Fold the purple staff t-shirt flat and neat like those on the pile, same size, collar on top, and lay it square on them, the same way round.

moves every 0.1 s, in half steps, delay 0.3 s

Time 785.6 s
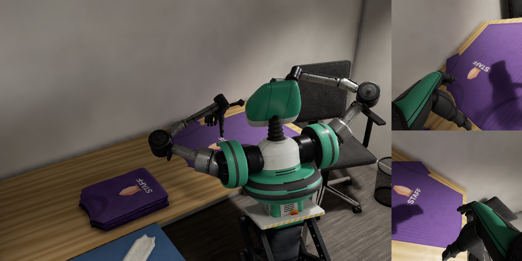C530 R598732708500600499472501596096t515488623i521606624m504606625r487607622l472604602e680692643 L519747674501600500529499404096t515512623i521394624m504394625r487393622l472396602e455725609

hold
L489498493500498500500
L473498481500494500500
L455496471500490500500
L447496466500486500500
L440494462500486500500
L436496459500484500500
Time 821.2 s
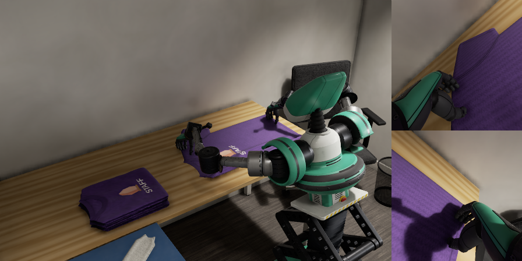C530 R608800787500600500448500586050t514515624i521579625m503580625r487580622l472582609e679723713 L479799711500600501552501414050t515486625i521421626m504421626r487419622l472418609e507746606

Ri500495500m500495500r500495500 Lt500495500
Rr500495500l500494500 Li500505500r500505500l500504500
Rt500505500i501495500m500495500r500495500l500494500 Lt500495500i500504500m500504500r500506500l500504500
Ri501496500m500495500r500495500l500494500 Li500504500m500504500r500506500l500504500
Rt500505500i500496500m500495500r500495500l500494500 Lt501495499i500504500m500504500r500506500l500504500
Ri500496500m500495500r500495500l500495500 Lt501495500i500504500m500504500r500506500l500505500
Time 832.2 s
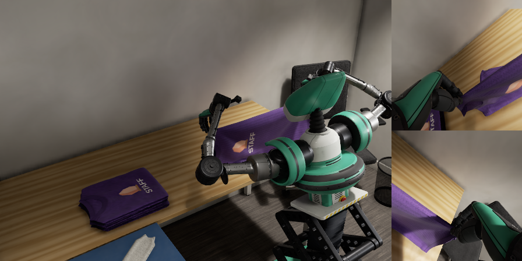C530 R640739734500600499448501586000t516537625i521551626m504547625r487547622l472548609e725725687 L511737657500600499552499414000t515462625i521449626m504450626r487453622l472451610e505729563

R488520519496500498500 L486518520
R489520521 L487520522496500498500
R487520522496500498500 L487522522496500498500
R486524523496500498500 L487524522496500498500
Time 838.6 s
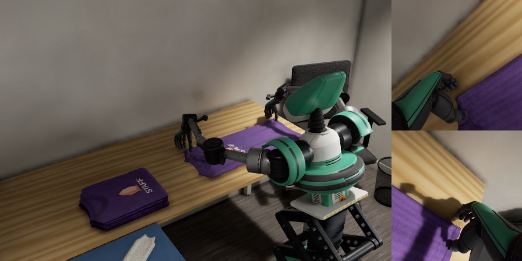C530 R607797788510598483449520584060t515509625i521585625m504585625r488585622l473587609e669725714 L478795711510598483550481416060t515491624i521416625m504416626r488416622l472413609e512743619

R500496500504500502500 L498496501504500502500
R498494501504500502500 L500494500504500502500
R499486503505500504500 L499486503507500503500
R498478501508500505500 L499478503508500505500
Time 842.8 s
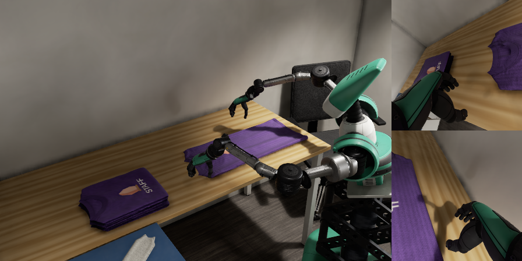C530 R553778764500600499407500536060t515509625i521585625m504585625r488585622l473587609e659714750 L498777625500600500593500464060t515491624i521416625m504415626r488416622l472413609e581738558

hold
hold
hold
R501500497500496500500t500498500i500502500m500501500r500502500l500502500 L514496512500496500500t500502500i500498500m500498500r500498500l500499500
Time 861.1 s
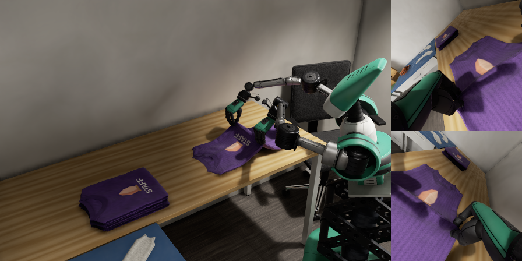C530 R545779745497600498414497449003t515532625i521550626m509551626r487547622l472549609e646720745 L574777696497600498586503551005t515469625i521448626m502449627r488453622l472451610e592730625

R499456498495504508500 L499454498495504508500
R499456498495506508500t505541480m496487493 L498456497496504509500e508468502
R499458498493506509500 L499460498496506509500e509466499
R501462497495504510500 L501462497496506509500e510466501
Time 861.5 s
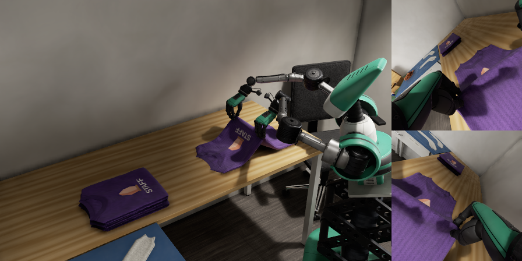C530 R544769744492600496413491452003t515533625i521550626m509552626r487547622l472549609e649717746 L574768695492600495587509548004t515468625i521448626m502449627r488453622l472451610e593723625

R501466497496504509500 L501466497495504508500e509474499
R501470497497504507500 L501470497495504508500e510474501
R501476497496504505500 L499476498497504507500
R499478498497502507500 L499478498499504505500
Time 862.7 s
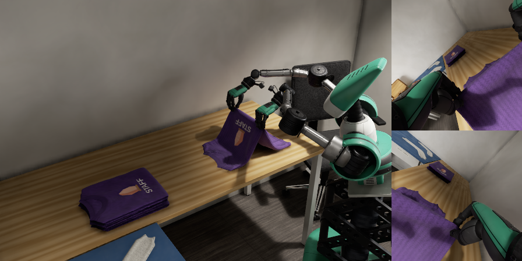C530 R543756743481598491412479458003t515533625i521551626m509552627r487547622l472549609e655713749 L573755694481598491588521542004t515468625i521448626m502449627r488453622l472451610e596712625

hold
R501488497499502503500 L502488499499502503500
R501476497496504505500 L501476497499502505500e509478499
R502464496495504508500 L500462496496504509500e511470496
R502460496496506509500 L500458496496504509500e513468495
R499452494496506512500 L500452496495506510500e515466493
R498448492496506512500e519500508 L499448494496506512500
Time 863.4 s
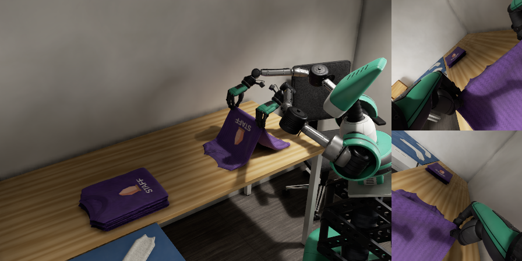C530 R543753743479597490412477459003t515533625i521551626m509552627r487547622l472549609e656712749 L573752694479597490588523541004t515468625i521448626m502449627r488453622l472451610e597711624

R497440490494506513500 L497442490495508515500
R495438491494508513500 L496438489495508515500
R493436488493508516500 L493434488495508515500
R491436485493508516500i497476488 L492434486493508516500
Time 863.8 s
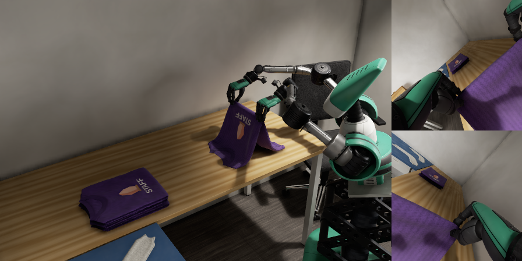C530 R543744742471595488412469464003t515533625i521551626m509552627r487548622l472549609e659711750 L572742693471595488588531536004t516467625i521448626m502449627r488453622l472451610e600704623

R491434485493508516500 L489434486493508516500e515464482
R489432486496508516500 L489434486493508516500
R488432484496508516500 L486432485496508516500
R487434482496508516500 L487434482496508516500
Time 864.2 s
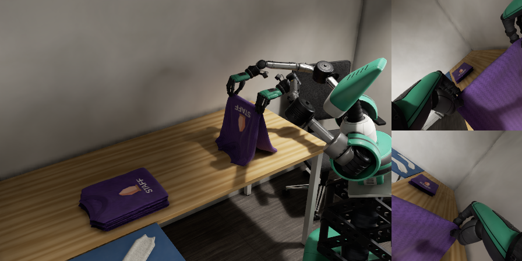C530 R540731739461591486414458470003t515534625i522551626m509552627r487548622l472549609e662709750 L570730690461591486586542529004t516467625i521448626m502449628r488453622l472451610e602698620

R483436480495508515500 L483436480496508516500
R481438481495510515500 L480438479495508515500
R480440479495510515500 L478442478497508514500e507474468
R479444477498508515500 L478444478497508514500e506476466
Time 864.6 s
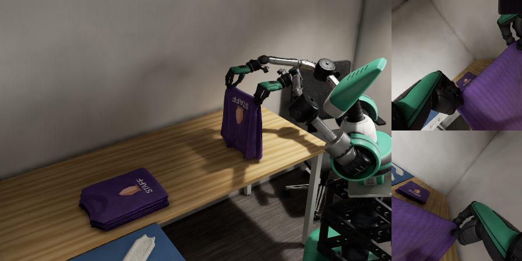C530 R537717736450586486418448476003t515534625i522551626m509553627r487548622l472549609e663705749 L567716687450585486582552523004t516467625i521448626m502448628r488453622l472451610e604691616

R478450478498506513500 L478448478498508513500e504478467
R478454478498506513500 L480452479498508513500
R479458480497506511500e486490485 L479458480497506511500
R483462482497506511500e487492487 L480464482499504510500
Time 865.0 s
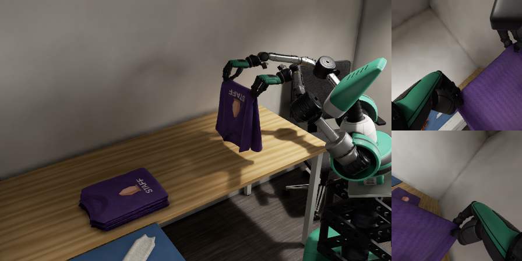C530 R533706732441580487422440483003t515534625i522551626m509553627r487548622l472549609e661700746 L562704683441580487578560517003t516466625i521447626m502448628r488453622l472451610e605686609

R485470486498504508500m496485492e487492487 L485470486500504507500
R488474488500504507500e493490488 L488474488499504505500
R495484491 L495484491
L500494496499500503500
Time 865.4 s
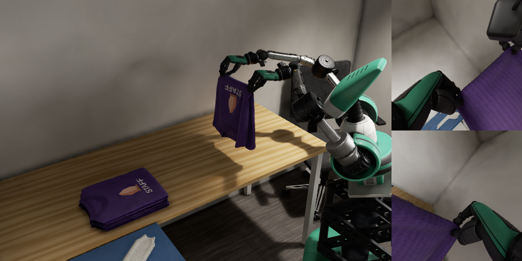C530 R528698728435575488426434487003t515534625i522551626m509553627r487548622l472549609e658698742 L557696679436576489574565514003t517466625i522447626m502448628r488453622l472451610e605684604

Rt506540480
hold
hold
Rm501484491
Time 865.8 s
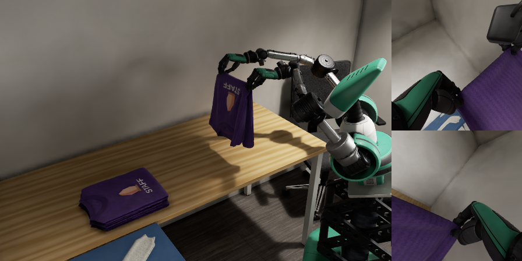C530 R527695727434574489427433488003t514535624i522552626m505553628r487548622l472549609e657696741 L556694678434574489573567512003t517466625i522447626m502448628r488453622l472451610e605683601

hold
hold
Rm504485492
hold
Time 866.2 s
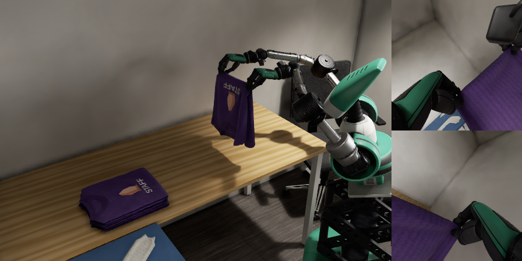C530 R527695727434574489427433488002t514535624i522552626m502552627r487548622l472549609e657696741 L556694678434574489573567512003t517466625i522447626m502448628r488453622l472451610e605683601

hold
R500498500
hold
hold
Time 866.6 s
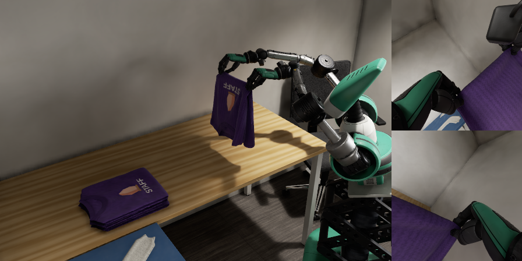C530 R527695727434574489427433488002t514535625i522552626m504552627r487548622l472549609e657696741 L556694678434574489573567512003t517466625i522447626m502448628r488453622l472451610e605683601

hold
hold
hold
hold
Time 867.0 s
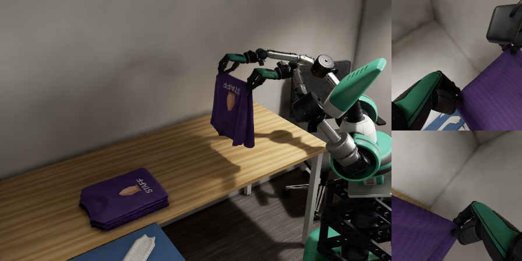C530 R527695727434574489427433488002t514535625i522552626m504552627r487548622l472549609e657697741 L556694678434574489573567512003t517466625i522447626m502448628r488453622l472451610e605683601

hold
hold
hold
hold
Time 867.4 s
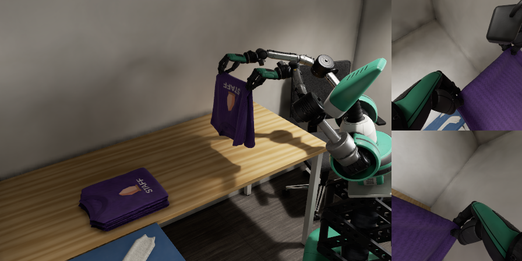C530 R527695727434574489427433488002t514535625i522552626m504552627r487548622l472549609e657697741 L556694678434574489573567512003t517466625i522447626m502448628r488453622l472451610e605683601

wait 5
B502503502
B507508504
B513515508
B519521512
B524528515
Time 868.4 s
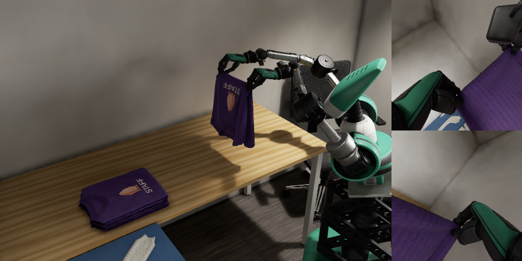C530 R526695727434574489427433488002t514535625i522552626m504552627r487548622l472549609e657697740 L556694678434574488573567512003t517466625i522447626m502448628r488453622l472451610e605683601

B528533518
B531538520
R500498496 B534541522
B536543523
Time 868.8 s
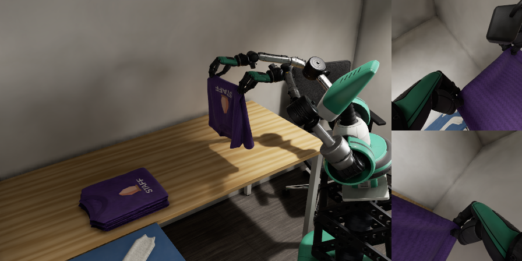C530 R512695715434574486428433485002t514535625i522552626m504552627r487548622l472549609e645697734 L543694667434574486573567515003t517466625i522447626m502448628r488453622l472451610e597683594

B537543524
B537543524
B536542523
B533540522
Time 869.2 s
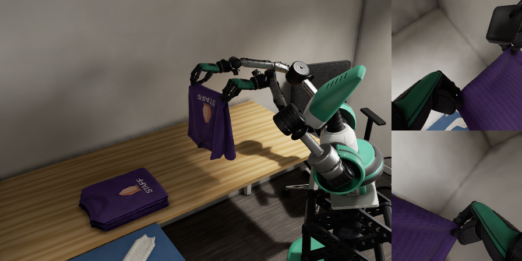C530 R489695692435574482429433481002t515535625i522552626m504552627r487548622l472549609e621697720 L523694646435574482572567519003t516466625i522447626m502448628r488453622l472451610e581683577

B530536520
B526532517
B522526514
B517519511
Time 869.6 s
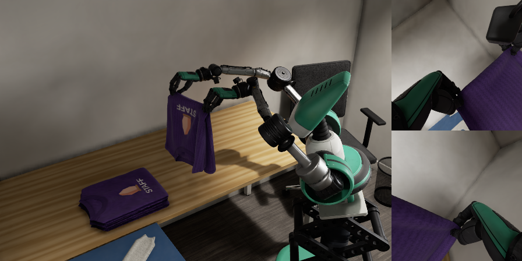C530 R466695668437574478430433476002t515535625i522552626m504552627r487548622l472549609e595697704 L503694624437574478570567524003t516466625i522447626m502448628r488453622l472451610e566683559

B511512507
B505506503
B503503502
B506503503
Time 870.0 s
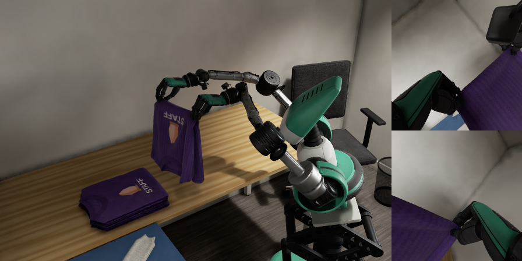C530 R453695652437574476431433473002t515535625i522552626m504552627r487548622l472549609e580696693 L492694610438574476569567527003t516466625i522447626m502448628r488453622l472451610e556683546

B511507505
B516510507
B521513509
B525516511
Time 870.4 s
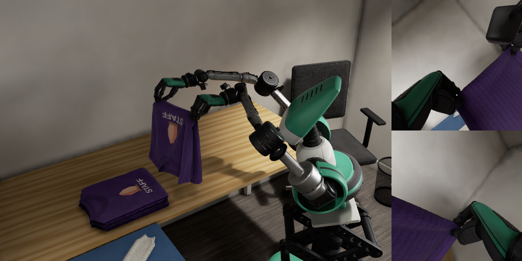C530 R452694651437574475431432473002t515535625i522552626m504552627r487548622l472549609e577696691 L491693609437574475569567527003t516466625i522447626m502448628r488453622l472451610e554683544

B529518512
B531520514
B534522516
B536524517
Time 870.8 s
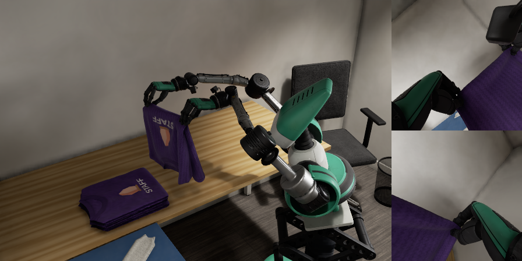C530 R440695641438574474432433471002t515535625i522552626m504552627r487548622l472549609e566697685 L480694600438574474568567529003t516466625i522447626m502448628r488453622l472451610e547683538

B538524517
B539525517
L500498500m504516491 B540525518
B539525518
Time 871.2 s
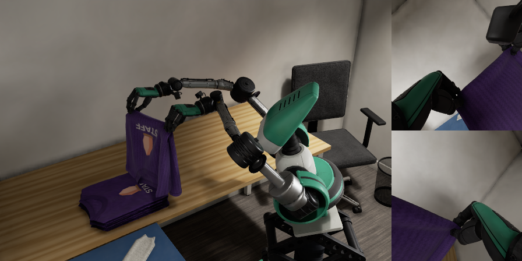C530 R423695625439574471433433468002t515535625i522552626m504552627r487548622l472549609e547697676 L465694586439574471567567532003t516466625i522447626m502448628r488453622l472451610e535683527

B538524517
B536523516
B534522515
B531520514
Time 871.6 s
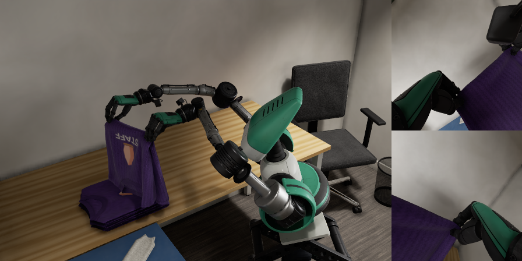C530 R404695607441574468435433465002t515535625i522552626m504552627r487548622l472549609e526696663 L448694570441574468565567535003t516466625i522447626m502448628r488452622l472451610e521683515

B528518513
B524515511
B520512509
B515509507
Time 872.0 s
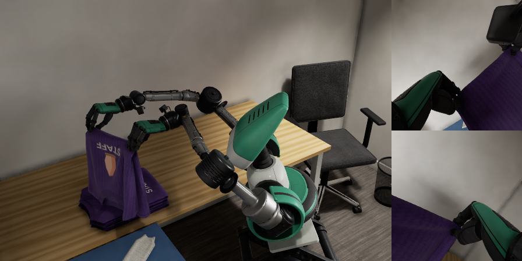C530 R389695590442574466436433462002t515535625i522552626m504552627r487548622l472549609e508697651 L434694555442574466564567538003t515466625i522447626m502448628r487452622l472451610e509683503

B510507505
B505504502
hold
hold
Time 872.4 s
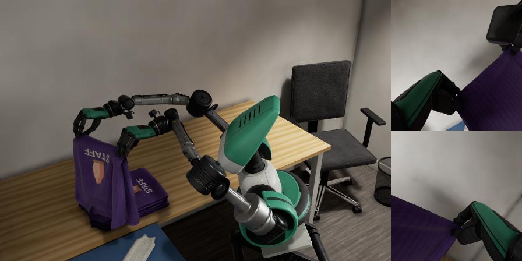C530 R381695581443574464437433461002t515535625i522552626m504552627r487548622l472549609e497696644 L427694547443574464563567539003t515466625i522447626m502448628r487452622l472451610e503683495

hold
hold
hold
hold
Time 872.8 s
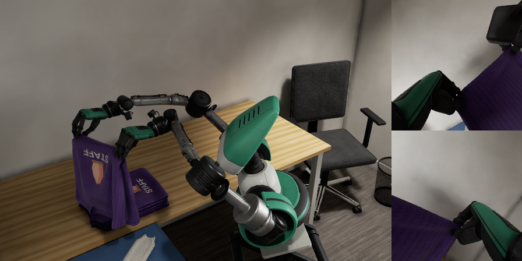C530 R381695580443574464437433461002t515535625i522552626m504552627r487548622l472549609e496696643 L427694546443574464563567539003t515466625i522447626m502448628r487452622l472451610e502683494

hold
hold
hold
hold
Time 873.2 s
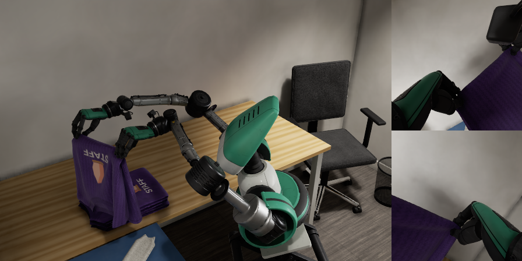C530 R381695580443574464437433460002t515535625i522552626m504552627r487548622l472549609e496697643 L427694546443574464563567539003t515466625i522447626m502448628r487452622l472451610e502683494

hold
hold
hold
hold
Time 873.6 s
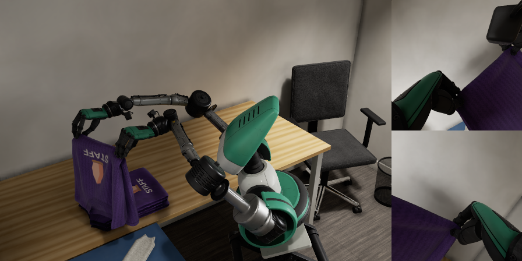C530 R381695580443574464437433460002t515535625i522552626m504552627r487548622l472549609e496697643 L427694546443574464563567539003t515466625i522447626m502448628r487452622l472451610e502683494

hold
hold
hold
hold
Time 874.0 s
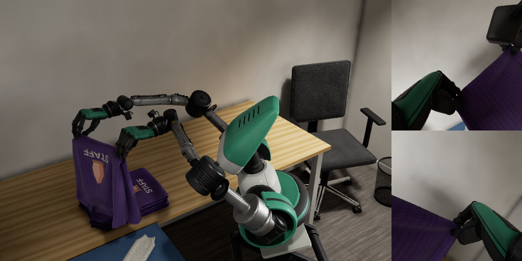C530 R381695580443574464437433460002t515535625i522552626m504552627r487548622l472549609e496697643 L427694546443574464563567539003t515466625i522447626m502448628r487452622l472451610e502683494

hold
hold
hold
R496500505500502500500 L494500501
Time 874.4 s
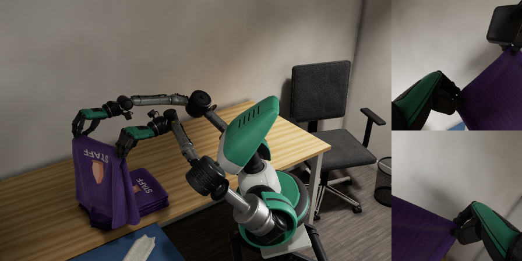C530 R381695580443574464437433460002t515535625i522552626m504552627r487548622l472549609e496697643 L427694546443574464563567539003t515466625i522447626m502448628r487452622l472451610e502683494

R493500511499504503500 L487500505499502503500
R489500516499506503500 L479502508499504503500
R487500517498506504500 L476502510498506504500
R485500518498506504500 L473502509498506504500
R483502522499506503500 L473500509498506504500
R481500523499508503500 L471500510499508503500
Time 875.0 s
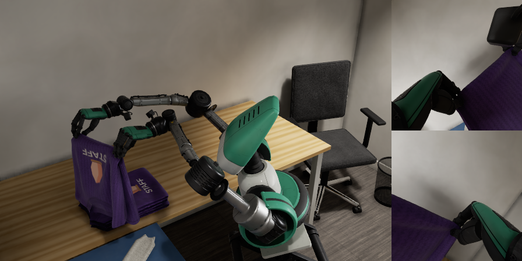C530 R379695582442573465437432462002t515535625i522552626m504552627r487548622l472549609e496697643 L424694547442573465563568538003t515466625i522447626m502448628r487452622l472451610e501684495

R481502523498508504500 L468502512499508505500
R481502523499510505500 L465502512499508505500
R479502527499510505500 L465502512499506505500
R478500525499510505500 L465502512498508504500e493508511
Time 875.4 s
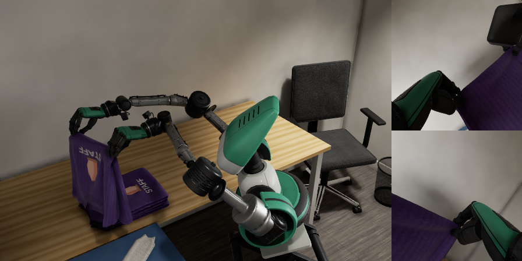C530 R376696586439572467437431466002t515535625i522552626m504552627r487548622l472549609e495697643 L418694549439572466563569535003t515466625i522447626m502448628r487452622l472451610e499686496

R479502527498510504500 L464504514498508504500e494508513
R479502527499510505500 L463502513499508505500e494508513
R477500528499510505500 L463502513499508505500
R477502528498510504500 L463500513499508505500
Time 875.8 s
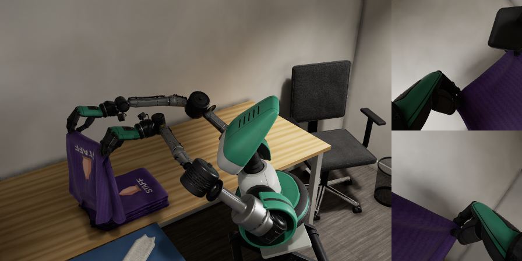C530 R371696591434569471437428471002t515535625i522552626m504552627r487548622l472549609e495697642 L411695552436570469563572531003t516466625i522447626m502448628r487452622l472451610e497688499

R477500528498510504500 L462502514499508505500e483524510
R478502525499510505500 L464502514499508505500e479530508
R478502525499510505500 L464502514499508505500e478534506
R479500524499510505500 L465500512499508505500e478534506
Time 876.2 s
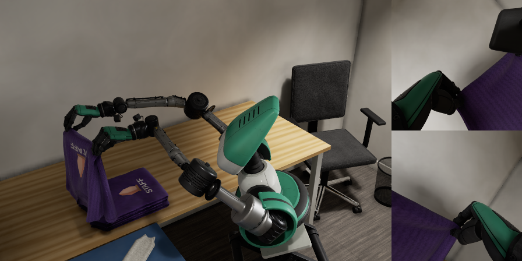C530 R366697597430567475437426476002t515535625i522552626m504553628r487548622l472549609e494698640 L403696554432568471562574527003t516466625i522447626m502448628r487452622l472451610e495690501

R481500523498508504500 L467502511499508505500e479534508
R482500520498508504500e487516498 L469502511498508504500e482534509
R483502522498508504500e487522501 L471502510498506504500e483532510
R483498522499508505500e488516500 L473500509499506505500e487526510
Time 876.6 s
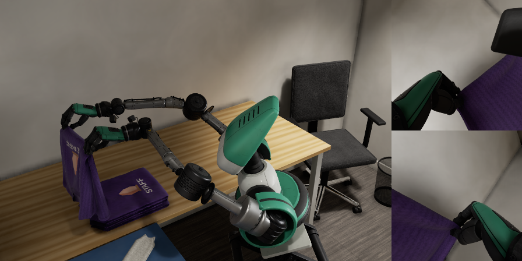C530 R361697602427565479438424481002t515535624i522552626m504553628r487548622l472549609e492698638 L395696557429565475561576523003t516466625i522447626m502448628r487452622l472451610e491697504

R485502518500506504500e488516496 L477502509499506505500e489520509
R487498513499506503500e488514496 L479500508e497514511
R490500511499504503500 L483500506499504503500
R493498509
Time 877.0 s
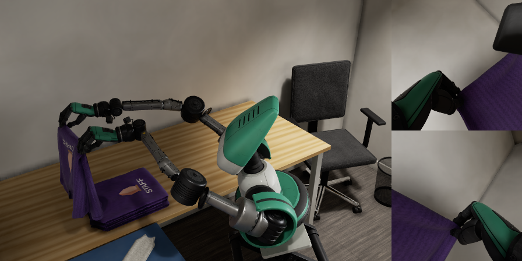C530 R358698607424563482439422485002t515535624i522552626m504553628r487548622l472549609e490701638 L388697560426563477560577519003t516466625i522447626m502448628r488452622l472451610e487703506

hold
L501498502
hold
hold
